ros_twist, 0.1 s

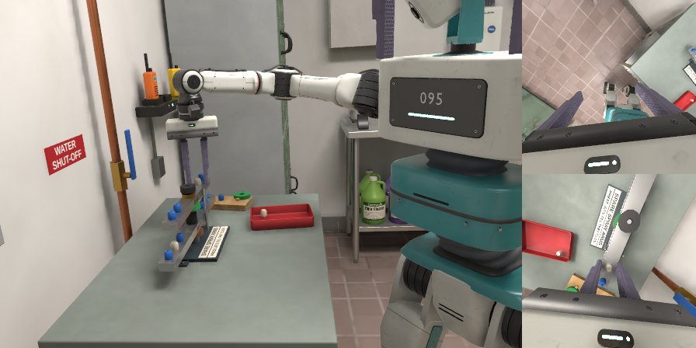R 409 -528 143, 0 0 -100, 93 -38 0, 34. L 381 206 456, 0 -1 -100, 29 -96 1, 128. Base. Camera 787 524 459, -46 -85 -27, -87 49 -6

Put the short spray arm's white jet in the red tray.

right_twist: {linear: {x: 0.000, y: 0.000, z: 0.000}, angular: {x: 0.00, y: 0.00, z: 0.00}}
right_gripper: {position: 0.000}
left_twist: {linear: {x: 0.000, y: 0.000, z: 0.000}, angular: {x: 0.00, y: 0.00, z: 0.00}}
left_gripper: {position: 0.128}
cmd_vel: {linear: {x: 0.000, y: 0.000}, angular: {z: 0.00}}
